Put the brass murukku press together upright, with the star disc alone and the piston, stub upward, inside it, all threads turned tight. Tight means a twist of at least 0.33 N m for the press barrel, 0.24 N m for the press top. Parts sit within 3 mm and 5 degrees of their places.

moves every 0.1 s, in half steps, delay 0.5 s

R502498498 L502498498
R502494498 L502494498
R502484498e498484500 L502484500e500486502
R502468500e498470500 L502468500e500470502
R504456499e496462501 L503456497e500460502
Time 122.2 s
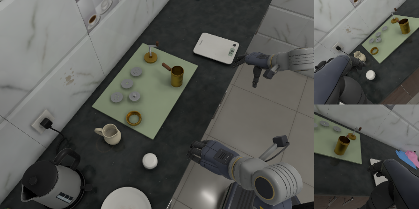C561 R583693391487599502440491580096t515488623i521606624m504606625r487607622l472604602e669674404 L535666296500600508574505433096t515512623i521394624m504394625r487393622l472396602e548671219

R503450497e496456499 L503450497e499456504
R502454498e496456499 L502454498e500458502
R502462498e498464500 L502464498e500464500
R502464498e498466500 L502466498e500466500
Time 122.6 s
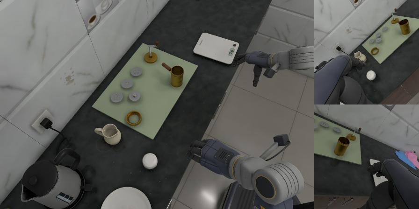C561 R582690391487599502440491580096t515488623i521606624m504606625r487607622l472604602e669673404 L534663296500600508574505433096t515512623i521394624m504394625r487393622l472396602e548670219

R502462500e498464500 L502464500e498466502
R502460500e498462500 L502460500e498462502
R502458498e498460500 L502458498e500460500
R502462498e498462500 L502460498e500462500
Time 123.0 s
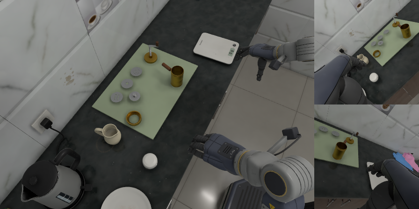C561 R583680391487599501440491580096t515488623i521606624m504606625r487607622l472604602e669663404 L535653296500600508574505433096t515512623i521394624m504394625r487393622l472396602e549660220

R502464498e498464500 L502464498e500464500
R502474498e500468502 L503474497e500472498
R502488500 L503488497e499486496
hold
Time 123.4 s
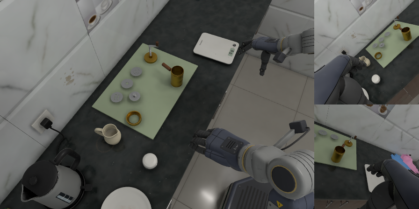C561 R583671391487599502440491580096t515488623i521606624m504606625r487607622l472604602e669655404 L535645296500600508574505433096t515512623i521394624m504394625r487393622l472396602e548652220

R502498498
R502496498
hold
hold
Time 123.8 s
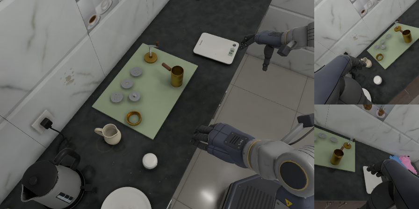C561 R582665391487599502440491580096t515488623i521606624m504606625r487607622l472604602e669647404 L535638296500600508574505433096t515512623i521394624m504394625r487393622l472396602e548644219

Le494514518
Le489528533
Le491524533
hold
hold
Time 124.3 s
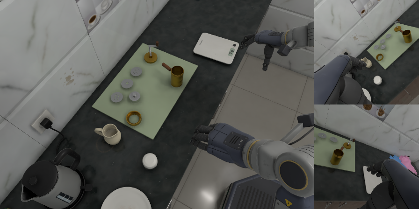C561 R582665391487599502440491580096t515488623i521606624m504606625r487607622l472604602e669646404 L535638296500600508574505433096t515512623i521394624m504394625r487393622l472396602e548644219

hold
hold
Re484520502
Re476536503
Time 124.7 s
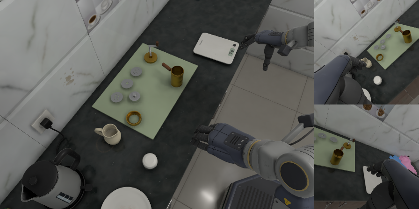C561 R583665391487599502440491580096t515488623i521606624m504606625r487607622l472604602e669646404 L535638296500600508574505433096t515512623i521394624m504394625r487393622l472396602e547648224

Re474538502
hold
hold
hold
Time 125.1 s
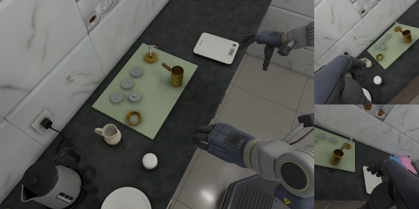C561 R583665391487599502440491580096t515488623i521606624m504606625r487607622l472604602e669646404 L535638296500600508574505433096t515512623i521394624m504394625r487393622l472396602e547648224

hold
hold
hold
B504500502
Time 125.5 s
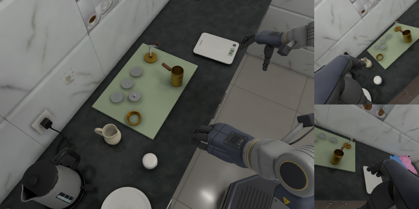C561 R582665391487599501440491580096t515488623i521606624m504606625r487607622l472604602e665653405 L535639296500600508574505433096t515512623i521394624m504394625r487393622l472396602e547648224

B512499506
B521498511
B530497516
L493502504 B538496520
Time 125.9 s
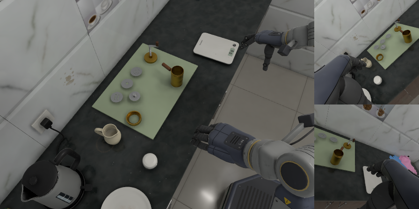C561 R583665391487599502440491580096t515488623i521606624m504606625r487607622l472604602e665653405 L535638296500600508574505433096t515512623i521394624m504394625r487393622l472396602e547648224

B544496523
B548496525
B551496526
B551495526
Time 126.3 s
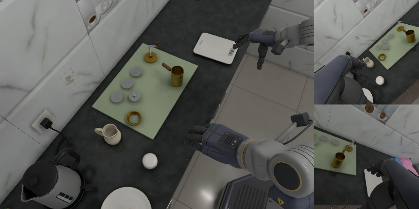C561 R575664392487599501438491578096t515488623i521606624m504606625r487607622l472604602e658653407 L530638296499600508576506435096t515512623i521394624m504394625r487393622l472396602e544648225

B549496526
B545496524
B540496521
B533497517
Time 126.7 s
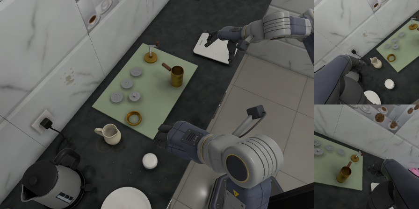C561 R548665396487599500433491574096t515488623i521606624m504606625r487607622l472604602e633653416 L510638297499600507580505441096t515512623i521394624m504394625r487393622l472396602e531648227

B524498513
B515498508
hold
hold
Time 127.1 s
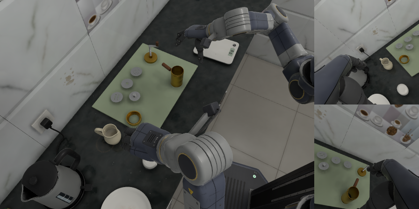C561 R521665398487599499427491568096t515488623i521606624m504606625r487607622l472604602e603653425 L490639296499600507585505447096t515512623i521394624m504394625r487393622l472396602e517648228

hold
hold
hold
hold
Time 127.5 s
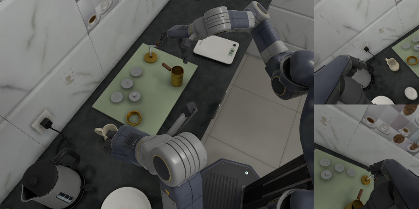C561 R509665398487599499425491566096t515488623i521606624m504606625r487607622l472604602e588653429 L481638295499600507586505450096t515512623i521394624m504394625r487393622l472396602e509648228

hold
hold
hold
hold
